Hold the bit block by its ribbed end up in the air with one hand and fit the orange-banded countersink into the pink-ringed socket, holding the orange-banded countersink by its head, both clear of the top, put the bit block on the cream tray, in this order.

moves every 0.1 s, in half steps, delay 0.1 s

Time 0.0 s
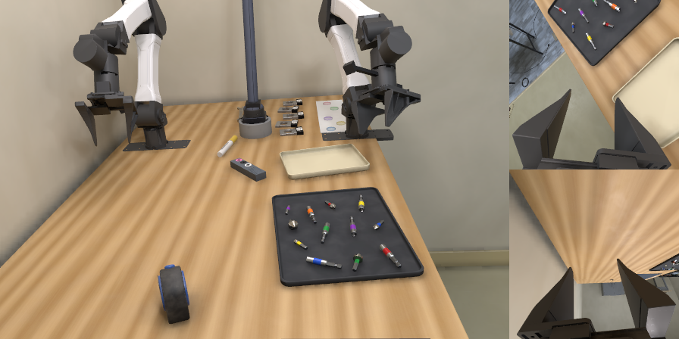C524 R405590501506583444599503515075 L558591489492585447439538570075

hold
R504498500 L498498496500504498500
R512494501502498500500 L494494492500508496500
R526488500502496500500 L485488481497516492500
R542480499502494502500 L474480470497526488500
R560476498504492502500 L463476458497538482500
R574474501506490502500 L457472449494548476500
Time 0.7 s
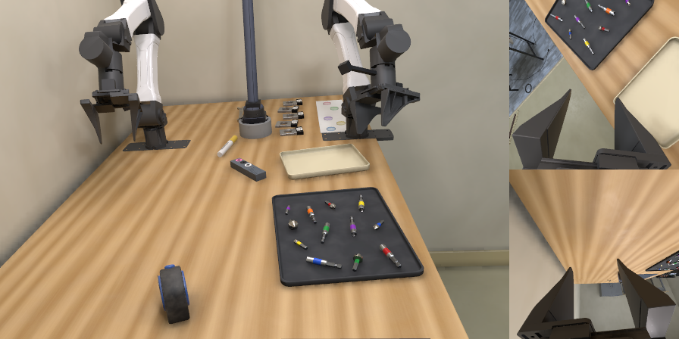C524 R410588501508583445598503518075 L555590486490585448448540575075

R584476503508488503500 L450474443494554474500
R590480502510488503490 L448478439494556472486
R596486500510488503500 L446484437494558472500
R592492500508488503490 L446488439494556472474
R592500502508488503500 L448494437494556472500
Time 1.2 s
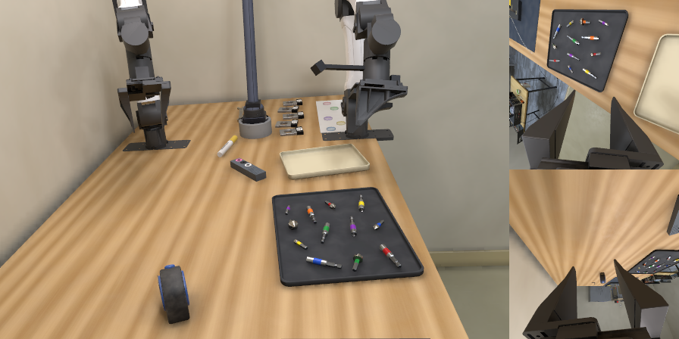C524 R430583501512587451596503528065 L543584474485586451495549587061

R592506500508488501496 L448500437494558472489
R594514500508486501500 L446510439496558472500
R590520500508486503500 L446516443496556472500
R592526500508486503500 L446524443496558472500
R590532498506488502500 L448528443496558472500
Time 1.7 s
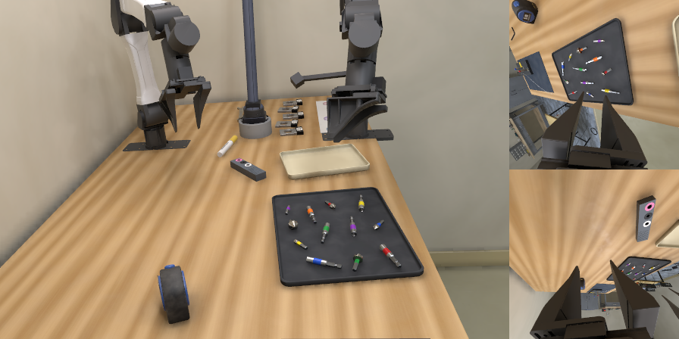C524 R453585501515590459592503540053 L530584459482587454547549574034

R588538498506488502500 L448536445498558472500
R586544499506488502500 L446542445498558472500
R584548499506488502500 L447548447498556472500
R580550499506490500500 L449552447496556472500
R570548500506490500500 L453552453496550476500
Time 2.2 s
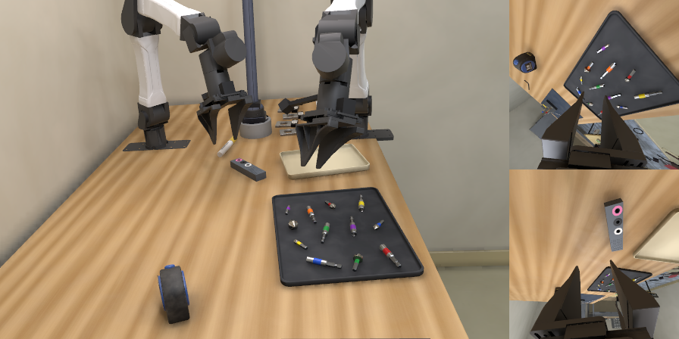C524 R474595501518593467587501549053 L516592445481590460585535539034

R562542498504492500500 L459550458499544478500
R548534499502494500500 L470540472499534484500
R534524500502496500500 L481530481499524488500
R522514499 L489520489
R512506497 L494510492500506496500
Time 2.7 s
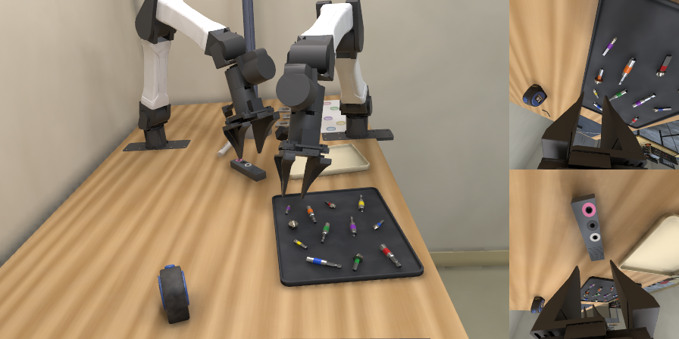C524 R486604501519594471584500555053 L508602437483592464597521507034

L498506498
R506502500
hold
R506510498502500498500 L500514498502500498500
R506522496504500498500 L500526496504498496500
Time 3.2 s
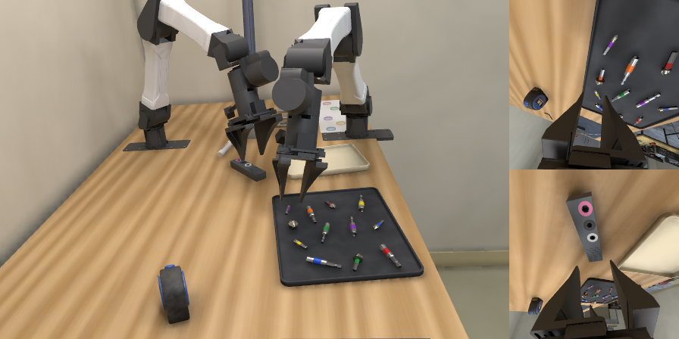C524 R487605500519594471584500555053 L507603436483592464598520505034

R506536496 L498540494506498494500
R501548492506500500500 L503550490507496492500
R497552490 L501550490508496494500
R499544492504500500500 L499542492504496496500
R500532498 L498530496
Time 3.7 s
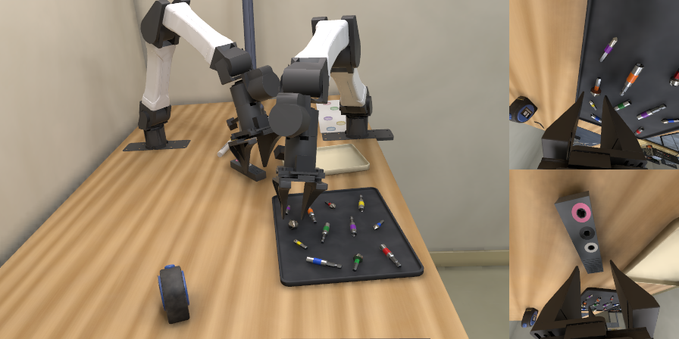C524 R488613498520595474584498555053 L507612434488594468598515508034

R502522498 L498520496
L498516498
R500510500
hold
hold
R498506500 L502516502
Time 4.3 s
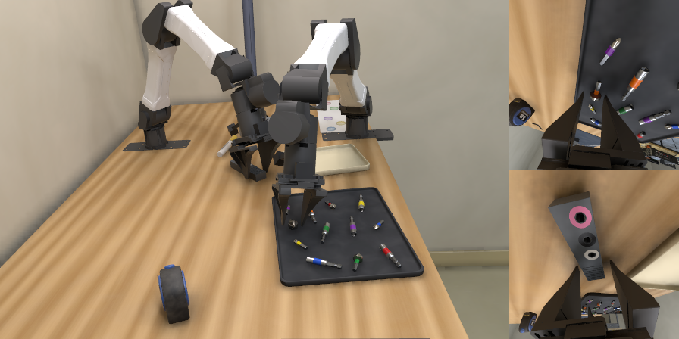C524 R488616498520594474584497555053 L507614433488594467598516509034

R500506500 L502520504504500498500
hold
R500506500
R500506500502500500460 L502512502502500498466
R498506498502500500460
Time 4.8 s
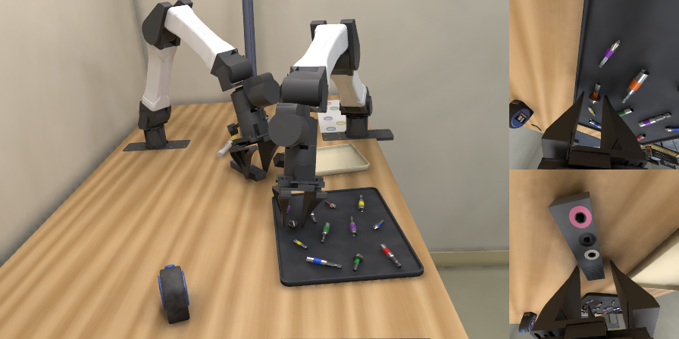C524 R488616498520594474584497555053 L507615433488594468598515509031

R500506500500498500460
R500506500500498502490
R500506500502500502490 L500512502
R498506498502500500490
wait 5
R500502502 L500508502
R498494502 L500502504
R496480502500498500500 L500488506500502500500
R498464506498494500500 L499472508
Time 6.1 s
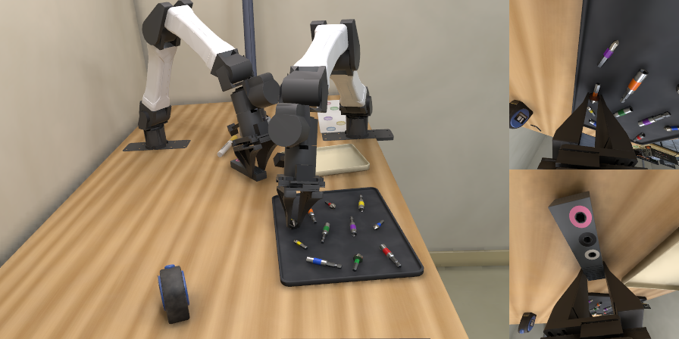C524 R488616498520595474584497555029 L507615433489594468599515509018

R496448506492488499500 L493452516496510502500
R499440508488478499500 L488434525492520506500
R499444514482464499500 L476426538489532513500
R495458520480454501500 L465430544485542517500
R492470525476446504500 L460442559485550519500
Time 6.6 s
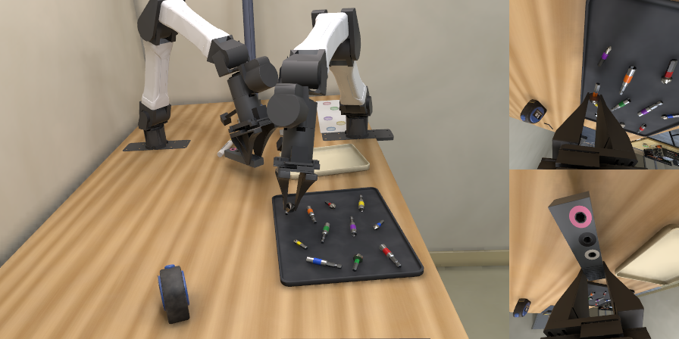C524 R487606500523593472575502566029 L505606439481593468598518496018

R492476525474440504500 L454450567483558519500
R493476522474438504500 L455454573485562519500
R495476522472438502500 L455454575483562521500
R497476522472440502500 L457452573483562521500
R495476522472438502500 L459450575483562521500
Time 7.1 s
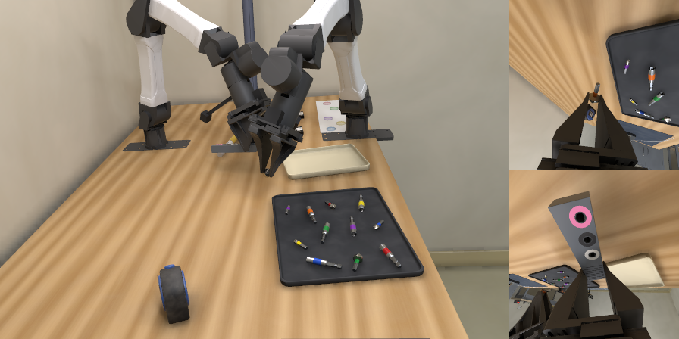C524 R485601507535588468534519592029 L495594455452583473581530450018

R495476522472438502500 L457448575481562521500
R495476522472438502500 L457450575481562521500
R498476524472438502500 L457450575483562521500
R497476522472438502500 L457450575483560521500
R496476524472438502500 L459450577483560521500
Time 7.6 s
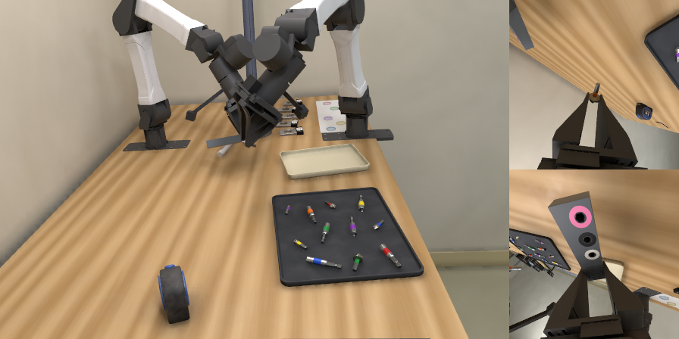C524 R483597513547583472484540590029 L485584473430571494539531413018

R495476522472438502500 L457450575481562523500
R495476522472438502500 L457450575483562523500
R496476524472440502500 L459450575483562521500
R496478526474442502500 L457450575481562523500
R495480522478446501500 L459456573483560523500
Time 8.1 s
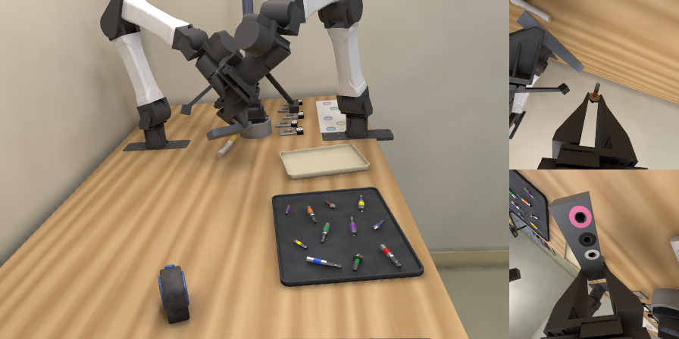C524 R482592518557580481442555560029 L476573491423559525485521403018

R497484516482456501500 L464466566485556519500
R497488510486468499500 L470474558487552517500
R496490506490482499500 L477486546489542515500
R498492502494492498500 L484498531493530512500
L493510516497518508500
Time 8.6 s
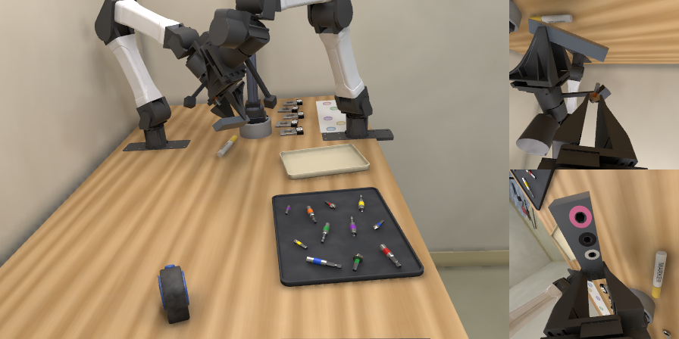C524 R480590523560579490426560531029 L469566507432552552441504419018

L496516504498510506500
L498516502
L498514500
hold
L498504500
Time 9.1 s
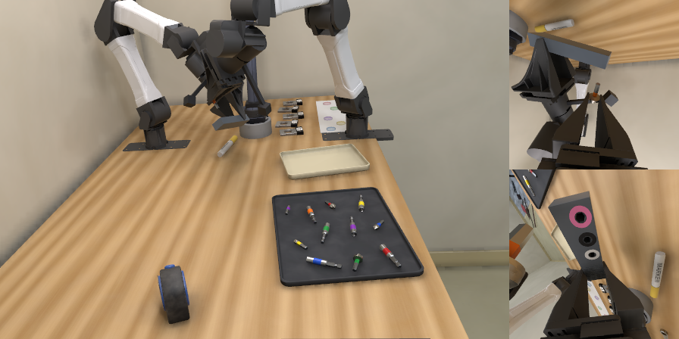C524 R480590523560579490426560530029 L468569508435551556435500424018

hold
hold
L496506500
L494512504
L491518509
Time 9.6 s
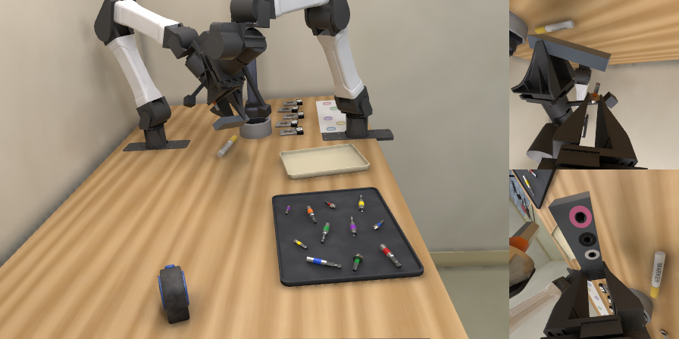C524 R480590523560579490426560530029 L468570509435551557434500425018

L487520513500500504500
L489518513
L494512506
L496506502
L498502500
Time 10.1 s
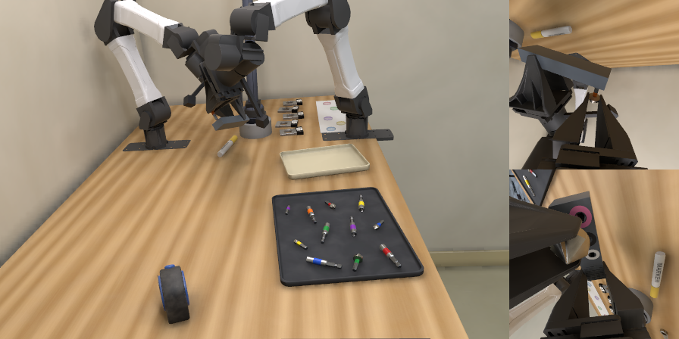C524 R480590523560579490426560530029 L466576510435551557435500424018

hold
L500496504500500502500
hold
L498496504
hold
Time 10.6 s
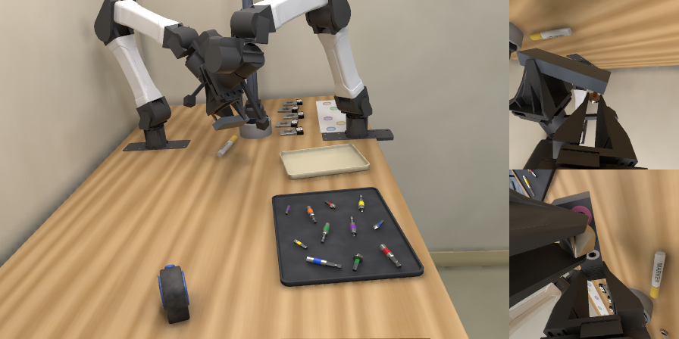C524 R480590523560579490426560530029 L466577510435551556435500424018

L500494500498498502500
R502498500 L500496500
L502502498496498500500
L504506498496498498500
R502490494 L509510491496498496500
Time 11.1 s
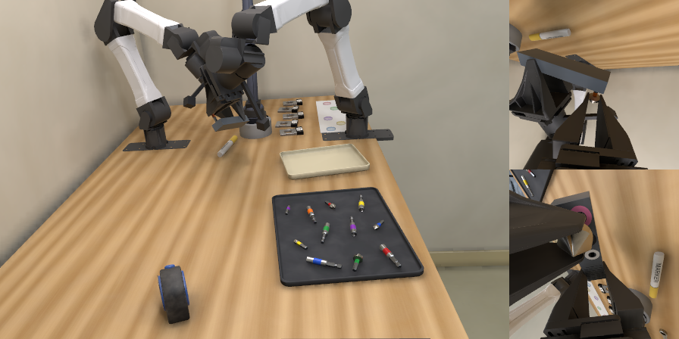C524 R480590523560580491425560530029 L466577510434551555436499424018

R502488494496500496500 L511518489497498492500
R504486494 L515524487496494492500
R503484492494502496500 L517530485493490490500
R503482492 L519532483492484493500
L521534483490480493500
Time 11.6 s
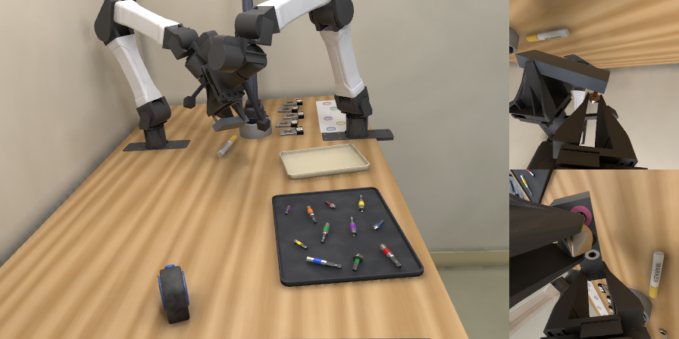C524 R480590523560580491426560530029 L467578509432551553437497422018

L525536482489480491500
R503480490 L525536482491482487500
L527538482497492480500
L527538480501500478500
L527538478503500478500
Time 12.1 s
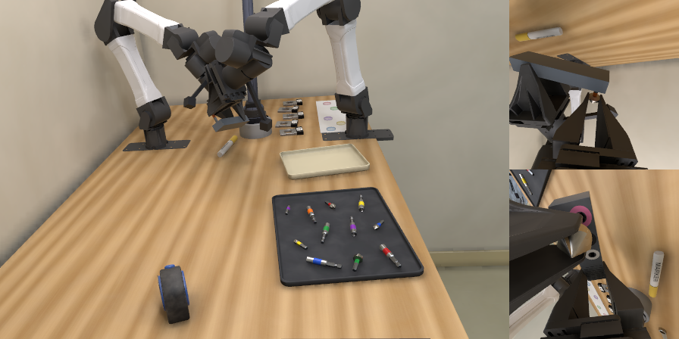C524 R480590523560580491425559530029 L467578509427550547442492419018

R503480488492502497500 L529540478501496480500
hold
L529542476497490480500
hold
hold
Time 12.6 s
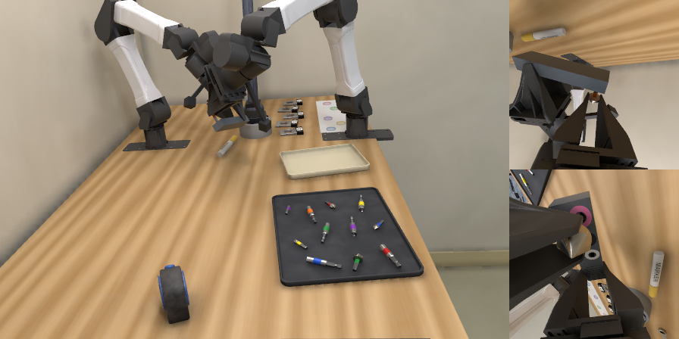C524 R480590523560580491425559530029 L467578509429550550440494421018

hold
L525538480497492480500
R503482490 L523534483497494482500
R503484490494502496500 L517528487
R501486490 L515524489499494482500
L513524489497492484500
L513524491495490488500
L513524491493488490500
L515526491493488490500
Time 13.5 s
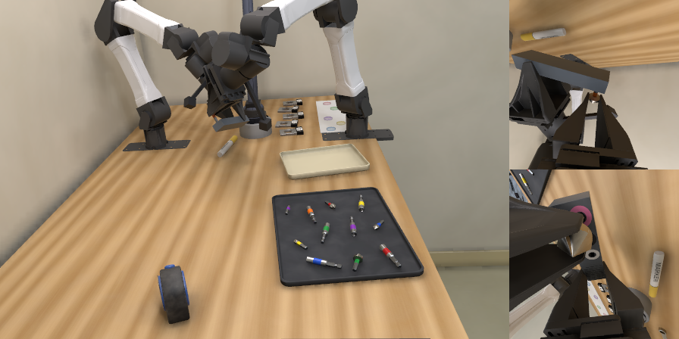C524 R480590523560579492425560530029 L467578509429550549441495420018

R503484490 L517528489495494488500
L517528489499498484500
R503482488 L519530489503502482500
R503482488492502497500 L521532487505502480500
R503480488 L523536483
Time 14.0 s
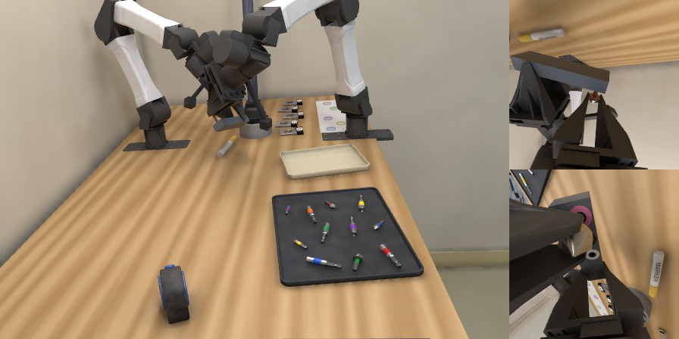C524 R480590523560580492425559530029 L467578509429551548441494420018

L525538480499492484500
L525540480495490484500
L527542480495488484500
hold
R503478486 L527542480
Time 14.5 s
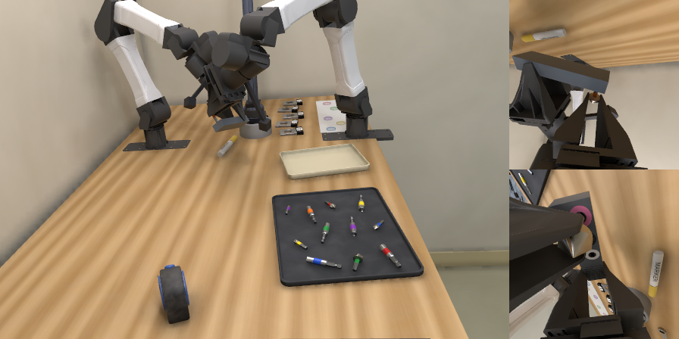C524 R480591523560580492425559530029 L467579509429551549440494420018

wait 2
R505478486 L525538482499492480500
R507476484490502495500 L521534487501492482500
R507474482 L519530489
R509472481488502493500 L518526493501492482500
R511470479 L518526493
L516526495499494484500
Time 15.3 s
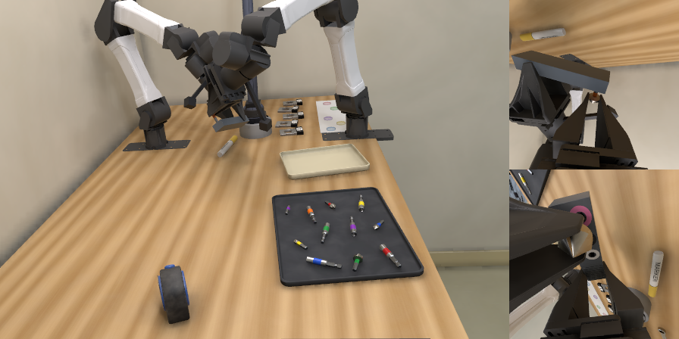C524 R480590523560580492425559530029 L467578510429550549441495419018

R511472481488502493500 L514524497501494486500
R511470479 L514522497501494488500
R511470477 L514522499501496488500
L514520499501498488500
R511472479 L516520497503500486500
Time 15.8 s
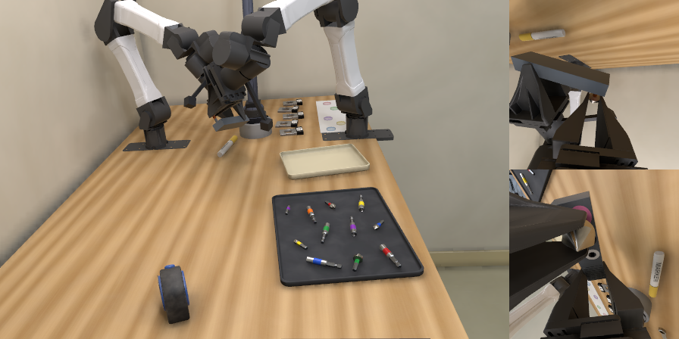C524 R480590523560579491425560530029 L467579510429551548442496419018

R509474481 L514520497
R507476484490502495500 L516524493499494488500
R503480486 L519528489495488490500
R503480488492502497500 L521532487
R501482486 L521532485497494486500
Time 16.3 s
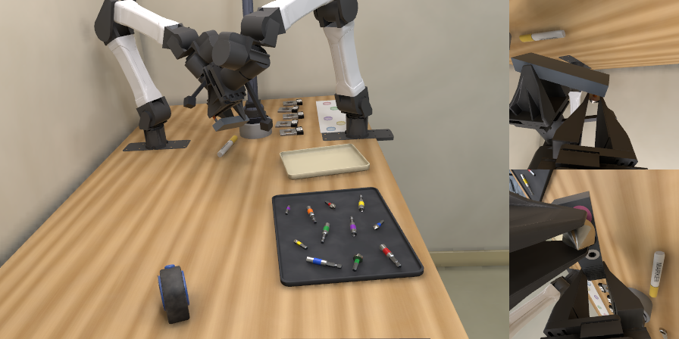C524 R480590523560579491426560530029 L467579509429552547442495418018

R503482490 L523530485499498484500
L523528485501500484500
L521530483
L521532483499494484500
hold
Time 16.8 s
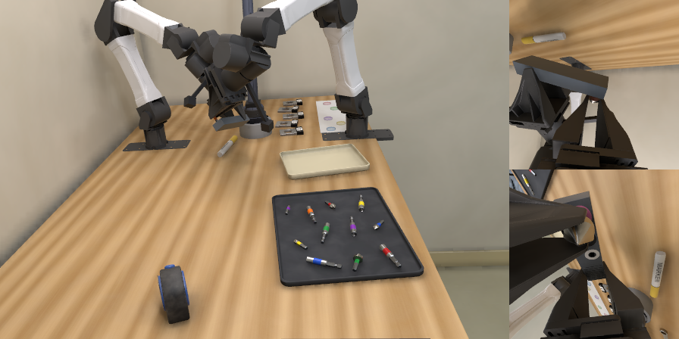C524 R481590523561579491426560530029 L467580508430552549441496419018

L521534483497492486500
hold
hold
hold
R499480488 L527540480495494482500
R499478486490504497500 L535550476495492480500
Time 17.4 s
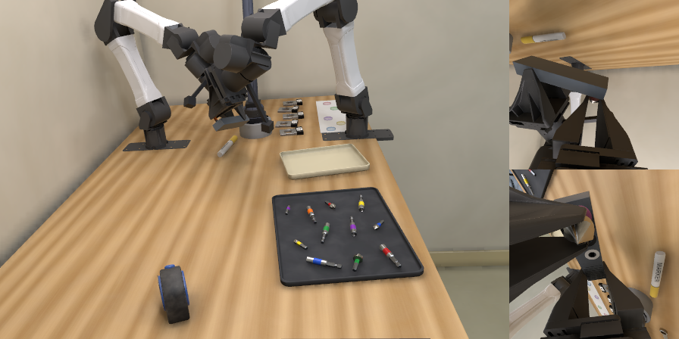C524 R480590523560579491426560530029 L468580508429552548441496419018

R501474486 L540558471495490478500
R501470482488504495500 L548568467494486474500
R501466480486504495500 L554574463494486470500
R503462480 L558578462496488464500
R503460480486506493500 L560580460497490460500
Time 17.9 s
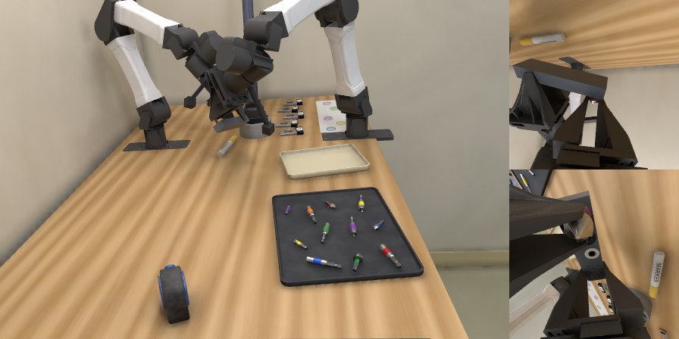C524 R480590523560579491426560530030 L468581507428551547442494419018

R503458480 L562584460497490458500
R499460478 L562586462495488460500
R499460480484506495500 L562586464492486464500
hold
L560584464
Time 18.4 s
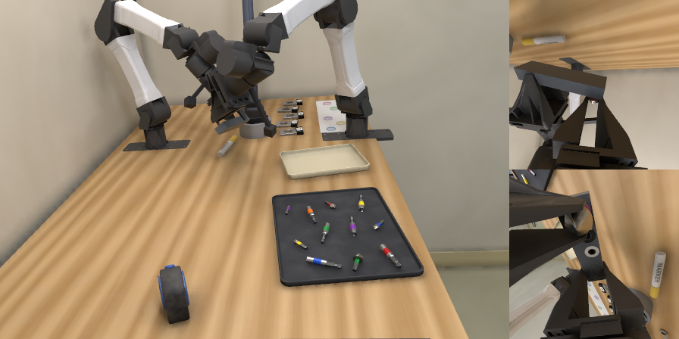C524 R481590523560579491426560530030 L469582506428551548443497418018

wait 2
R499462478486506495500 L552572469494488464500
R499466480488504495500 L545560475496488468500
R501474486490504497500 L533542484500488476500
R501480490494502496518 L522524493503490482500
R501486490496502498500 L512510499505490488500
R502490494496502498534 L504500504505492492500
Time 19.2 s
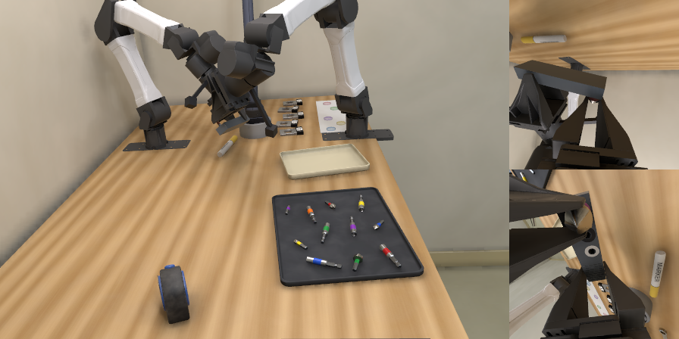C524 R481590523560579491426560530043 L469582507428550548444500417018

R502494494 L500496502502494496500
R502494494498502498500 L502494498500496498500
R502492496501502492500 L504492494502494498500
R504488498505500484500 L505490492508490497500
R504482496508502473500 L511488485516484495500
